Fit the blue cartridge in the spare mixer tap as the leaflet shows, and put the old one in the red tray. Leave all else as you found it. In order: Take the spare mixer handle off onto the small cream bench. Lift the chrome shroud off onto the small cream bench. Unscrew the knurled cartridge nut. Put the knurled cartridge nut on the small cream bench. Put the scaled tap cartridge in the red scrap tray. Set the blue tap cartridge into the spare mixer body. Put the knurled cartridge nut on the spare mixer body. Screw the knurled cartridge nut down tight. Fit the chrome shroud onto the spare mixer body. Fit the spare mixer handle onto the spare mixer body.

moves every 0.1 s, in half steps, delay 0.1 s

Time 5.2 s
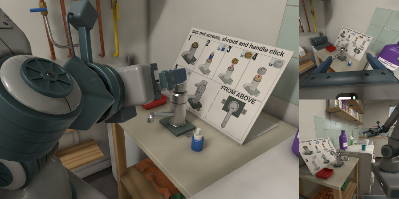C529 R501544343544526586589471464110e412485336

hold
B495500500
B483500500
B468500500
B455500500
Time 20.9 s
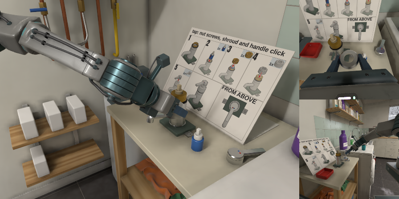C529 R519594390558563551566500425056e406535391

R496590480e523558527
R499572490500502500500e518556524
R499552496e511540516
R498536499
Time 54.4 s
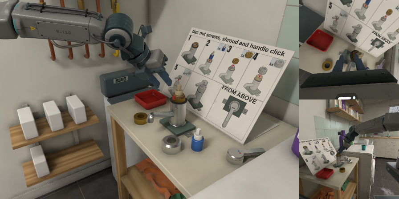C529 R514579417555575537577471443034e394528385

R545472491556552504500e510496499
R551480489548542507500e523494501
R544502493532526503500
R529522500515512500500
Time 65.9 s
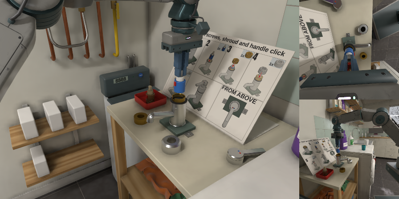C529 R524573413500600500415500447009e447513369

R501508502
hold
hold
hold
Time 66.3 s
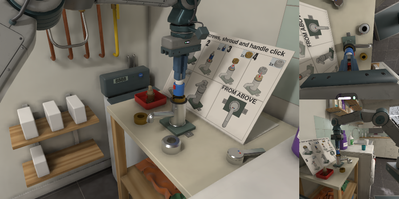C529 R524575414500600500415500447009e447513369

hold
R499500498
R501502496
R500504494498498501500
R501508496
R500512500500500500500
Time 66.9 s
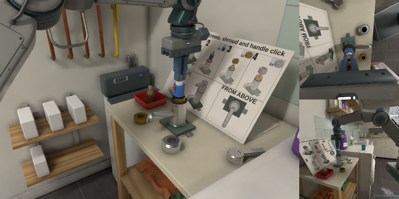C529 R524576413500600499416500446009e447513369

R500512500
R500510500
R500510500
R500512500
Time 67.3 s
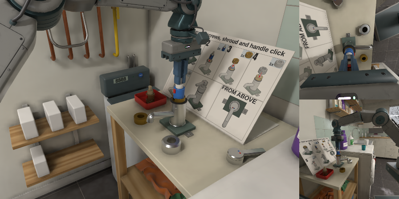C529 R524579413500600500416500446009e447514369

R500510500
R500510500
R500510500
R500512500
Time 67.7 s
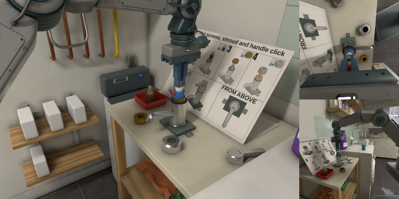C529 R524581413500600500416500446009e447514370

R500512500
R500510500
R500510500
R500510500
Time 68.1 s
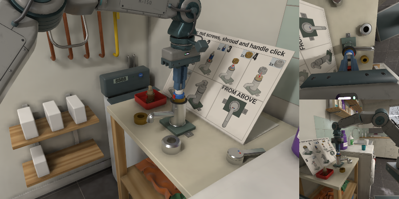C529 R524583413500600500416500446009e447514370

R500508500
R500506500
hold
R500500500
hold
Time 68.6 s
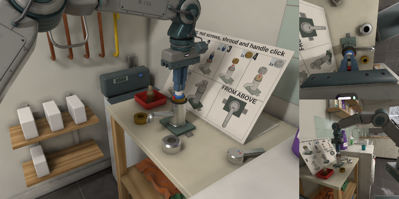C529 R524584413500600500416500446009e447515370

hold
hold
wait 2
R501500498500500500525
hold
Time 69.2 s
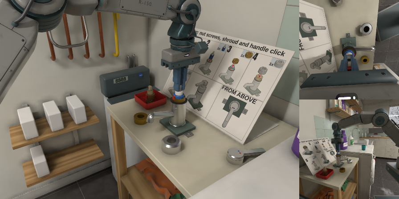C529 R524584413500600500416500446010e447514370

hold
hold
R500492500
R500474500
R492462502500498500500
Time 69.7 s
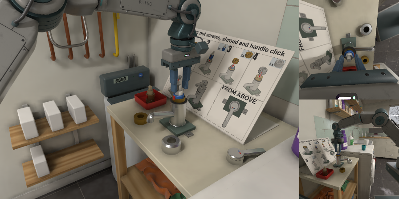C529 R524583413500600500416500446034e447514370

R477460507500496500500
R453476512500490500504
R430502517500484500500
R417528523500480500527
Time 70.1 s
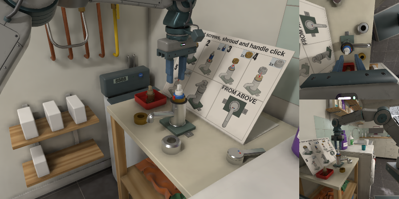C529 R517576414500600500419500442038e440509368

R417548523500480500500e444484502
R425564520500478500511e452492508
R434576518500478500500e466498510
R446584514501480502500e479506513
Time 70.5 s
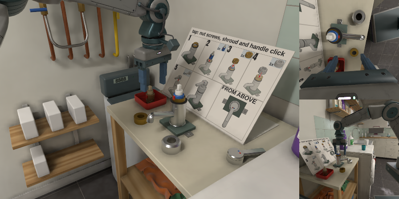C529 R502586419500600500427500431072e432507368

R463586509500484500500
R478576504500490500500
R490554503500494500500
R498534501
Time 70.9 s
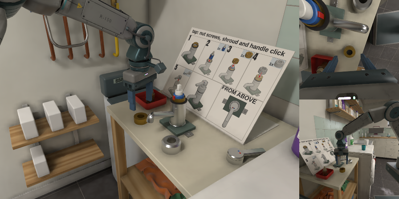C529 R493605421500600500437500423072e429510372

hold
R499502498
hold
R500500500
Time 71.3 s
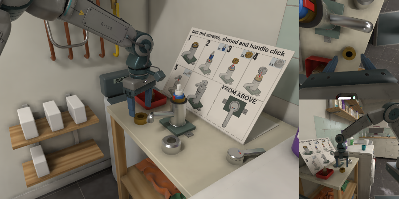C529 R493608421500600500437500422072e430510372

hold
hold
R500512500500500500497
R502526499500500500496
R502536499
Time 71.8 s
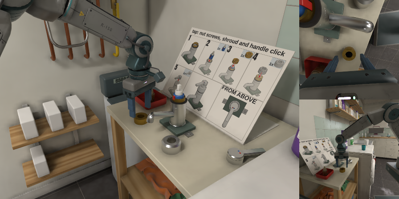C529 R493610421500600500437500422068e430510373

R502536499
R500530500500502500500e500516515
R500524500
R500514500
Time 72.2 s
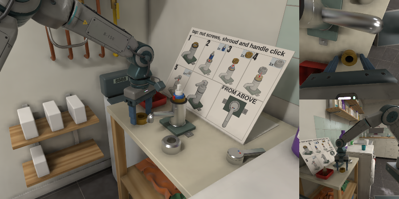C529 R493617421500600500436500423068e431514375

R500504500
hold
R498500501500500500460
R500500500500500500460
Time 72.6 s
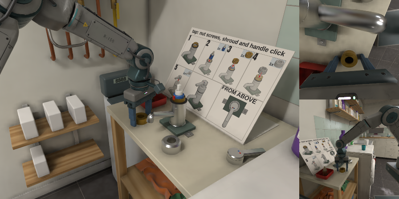C529 R493618421500600500436500423068e431514376

R500500500500500500460
R500500500500500500490
R500498500500500500490
R500498500500500500490
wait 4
R500482500500498500500
R502462499
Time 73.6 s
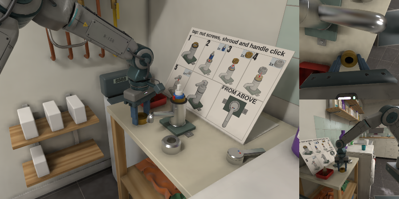C529 R493618421500600500436500423049e431514376

R506436498500494500500
R510418497500488500500
R519406494500482500500e502472472
R529406491500478500500e509478474
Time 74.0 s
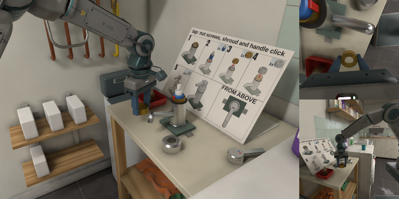C529 R495603421500600500442500419049e430508370

R541410490500478500500e520484477
R552414486500478500500
R562422484500476500500
R570432481500476500500
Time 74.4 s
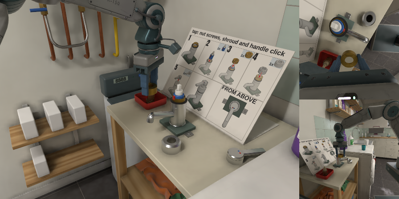C529 R503586419500600500454500411049e434506366

R577448479500478500500
R578468481500480500500
R562496486500486500500
R543522489500492500500
